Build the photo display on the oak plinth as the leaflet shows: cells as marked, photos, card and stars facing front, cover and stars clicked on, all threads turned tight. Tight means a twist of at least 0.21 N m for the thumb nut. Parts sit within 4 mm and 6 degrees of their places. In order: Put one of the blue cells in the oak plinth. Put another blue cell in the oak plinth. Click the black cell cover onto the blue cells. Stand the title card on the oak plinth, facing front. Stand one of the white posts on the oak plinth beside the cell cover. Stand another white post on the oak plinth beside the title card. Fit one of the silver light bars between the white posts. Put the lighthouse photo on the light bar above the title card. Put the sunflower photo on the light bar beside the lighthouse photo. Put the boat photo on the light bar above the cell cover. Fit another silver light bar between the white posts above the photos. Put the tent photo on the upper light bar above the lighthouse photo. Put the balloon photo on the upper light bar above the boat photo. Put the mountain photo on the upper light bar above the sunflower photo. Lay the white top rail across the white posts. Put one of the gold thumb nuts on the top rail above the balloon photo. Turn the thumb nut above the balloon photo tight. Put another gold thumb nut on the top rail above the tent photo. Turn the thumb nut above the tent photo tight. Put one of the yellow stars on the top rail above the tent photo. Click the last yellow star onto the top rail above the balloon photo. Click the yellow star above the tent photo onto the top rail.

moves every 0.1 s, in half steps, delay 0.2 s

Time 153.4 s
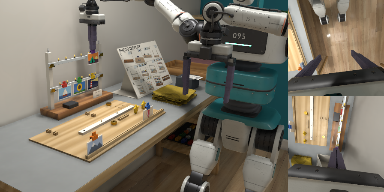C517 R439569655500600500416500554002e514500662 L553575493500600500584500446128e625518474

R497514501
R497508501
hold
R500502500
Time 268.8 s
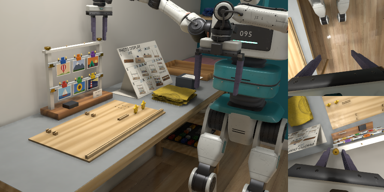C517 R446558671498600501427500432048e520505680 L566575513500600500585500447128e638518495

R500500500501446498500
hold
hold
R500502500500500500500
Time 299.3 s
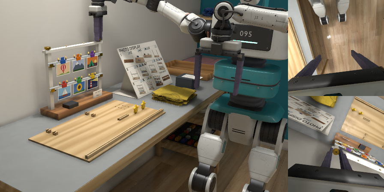C517 R445558672500600501471500404027e518508679 L566575513500600500585500447128e638518495

R500502500500508500500
R500502500500542500500
R500502500500578500500
R500502500500594500500
R500502500500596500500
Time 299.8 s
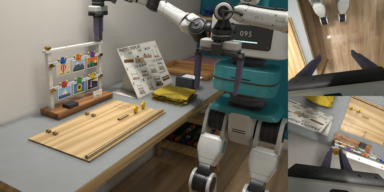C517 R445558672499600501458500409027e518507679 L566575513500600500585500447128e638518495

R499502502500596500500
R499502502500596500500
R500502500500596500500
R500502500502598501500
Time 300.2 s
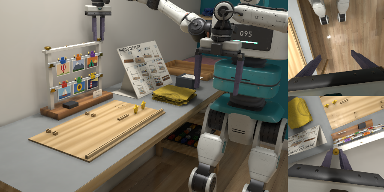C517 R445558672500600501405500468027e518504678 L566575513500600500585500447128e638518495

R500502500502598501500e504494498
R500502500499596502500
R499502502499596502500
R499502502499596502500
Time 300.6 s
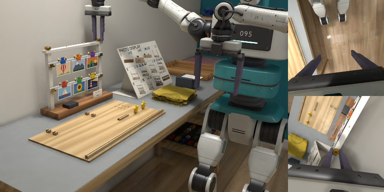C517 R445558672500600501409500541027e519502677 L566575513500600500585500447128e638518495

R499502502502598501500
R500502500502590501521
R500502500502556501500
hold
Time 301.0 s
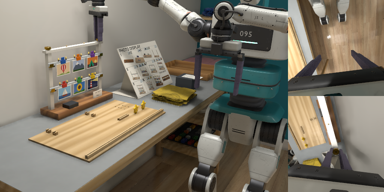C517 R445558672500600501452499588027e519500675 L566575513500600500585500447128e638518495

R497500501
R497498501500492500500
R500500500500458500500
R500500500500422500500
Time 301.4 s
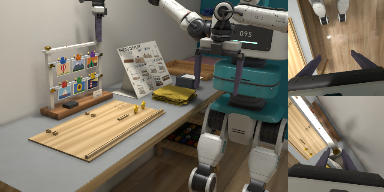C517 R445559672500600501475499597048e519499675 L566575513500600500585500447128e638518495

R500500500500406500500
R500500500501404498500
R500500500501404498500
R500500500501404498500
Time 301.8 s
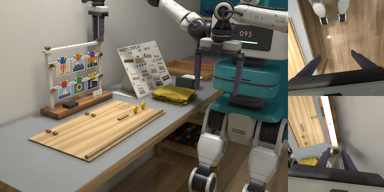C517 R445558672499600501432499574048e519501676 L566575513500600500585500447128e638518495

R500500500499402497500
R500500500498402499500
R500500500500404500500
R501500498501404498500
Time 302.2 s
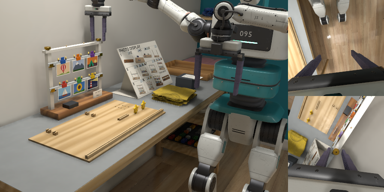C517 R445558672500600501400500508048e518504677 L566575513500600500585500447128e638518495

R500500500501404498500
R500502500501404498500
R500500500501404498500
R500500500500410500500
